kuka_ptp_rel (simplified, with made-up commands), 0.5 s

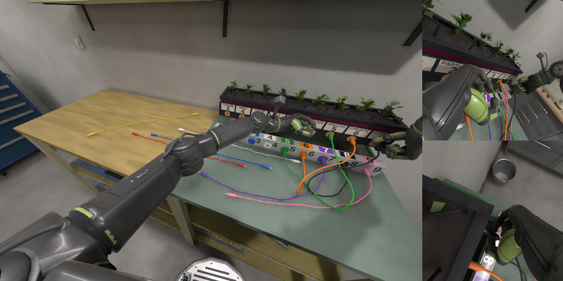R joints 77 52 -50 49 59 -93 101, 599 -526 114, 39 46 -79, -17 -81 -56, 2, tips 17 34 107, 18 58 107, 7 45 63, -10 43 56, -22 42 51. L joints 75 -12 -74 37 137 -29 9, 579 -286 176, -36 -91 -21, -93 37 -1, 9, tips 18 -30 107, 18 -63 107, 6 -44 74, -10 -40 66, -21 -39 60. Torso joints 389. Base. Camera 106 13 504, 72 15 -68, 20 -98 0

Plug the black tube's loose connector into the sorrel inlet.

R: PTP_REL {A1 -1.95, A2 1.15, A3 1.04, A4 3.19, A5 -0.08, A6 3.46, A7 1.91}
R: GRIP(0.0)
R: SET_thumb({thumb_x 0.4, thumb_y 4.7, thumb_z -2.2})
R: SET_index({index_x 0.1, index_y -2.9, index_z 1.4})
L: PTP_REL {A1 0.00, A2 0.08, A3 -0.04, A4 0.16, A5 -0.02, A6 0.07, A7 0.07}
L: GRIP(9.0)
